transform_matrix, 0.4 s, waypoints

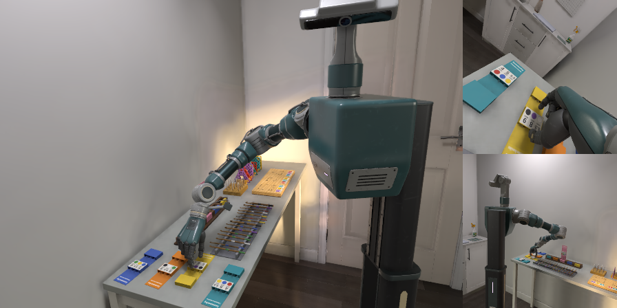R 455 -178 35, 2 2 -100, 42 91 2, 28, tips 14 17 124, 15 77 126, 6 43 74, -10 40 66, -21 39 60. Base. Camera 341 670 625, -3 -96 -26, -100 4 -5
matrix: -0.906 0.423 0.019 0.455 0.423 0.906 0.015 -0.178 -0.011 0.022 -1.000 0.035; gripper: 0.028; thumb: 0.014 0.017 0.124; index: 0.015 0.077 0.126; middle: 0.006 0.043 0.074; ring: -0.010 0.040 0.066; little: -0.021 0.039 0.060
base: 0.000 0.000 0.000

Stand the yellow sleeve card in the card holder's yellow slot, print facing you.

matrix: -0.906 0.423 0.019 0.454 0.423 0.906 0.015 -0.178 -0.011 0.022 -1.000 0.018; gripper: 0.029; thumb: 0.015 0.016 0.124; index: 0.015 0.076 0.126; middle: 0.006 0.043 0.073
